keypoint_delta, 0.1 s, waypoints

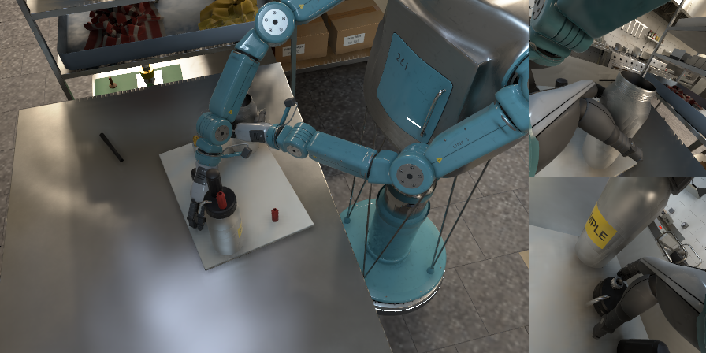R -182 1030 653, 0 100 0, -43 0 -90, 96, tips 15 -12 123, 23 106 124, 6 106 125. L -93 945 886, -26 44 86, 96 -1 29, 96, tips 15 12 123, 21 -106 124, 4 -106 125. Base. Camera 1888, -3 81 59, 100 3 0

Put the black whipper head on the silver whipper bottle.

R500499500498501496503501504t500504501i500492501m500495500 L500500501491500497509498503t500488501i500500500m500512500 B500500500
